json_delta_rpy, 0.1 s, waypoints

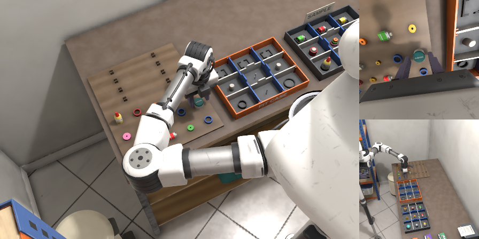R 625 -22 43, 0 0 -100, -25 -97 0, 45. Base. Camera 122 418 1085, 41 -29 -87, -65 -76 -5

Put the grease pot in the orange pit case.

{"arm": {"position": {"x": -0.2, "y": -0.1, "z": -11.1}, "rotation": {"roll": 0.2, "pitch": 0.0, "yaw": -0.5}}, "base": {"forward": -0.3, "left": 0.0, "turn_left": 0.0}}
